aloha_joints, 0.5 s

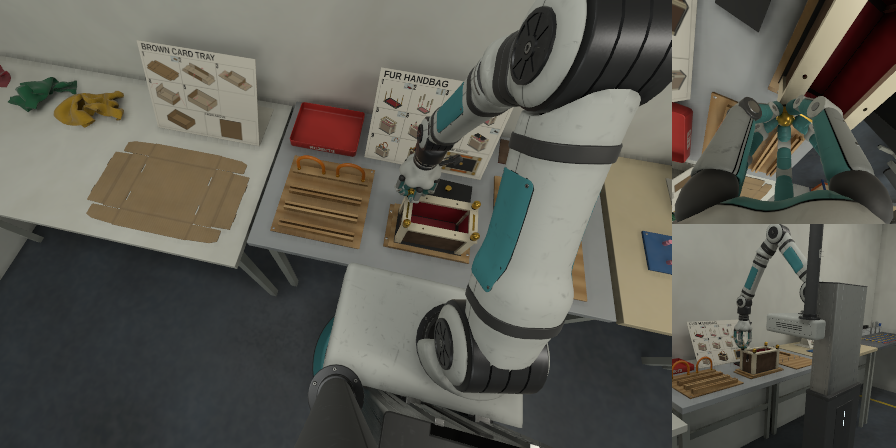R joints -12 33 123 0 24 -142, 479 92 154, 1 0 -100, -90 43 -1, 18, tips 0 -16 147, 17 -5 147, 11 15 146, -9 13 147, -14 -5 148. Torso joints 874. Base. Camera -1 202 938, 38 9 -92, 24 -97 0
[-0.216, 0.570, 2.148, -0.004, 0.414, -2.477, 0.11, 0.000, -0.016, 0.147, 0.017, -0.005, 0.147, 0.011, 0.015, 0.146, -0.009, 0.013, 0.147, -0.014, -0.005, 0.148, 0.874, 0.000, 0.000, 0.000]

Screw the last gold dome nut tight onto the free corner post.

[-0.217, 0.571, 2.149, -0.011, 0.414, -2.181, 0.00, 0.000, 0.000, 0.139, -0.003, 0.001, 0.134, -0.002, -0.004, 0.134, 0.002, -0.003, 0.135, 0.005, 0.001, 0.134, 0.874, 0.000, 0.000, 0.000]
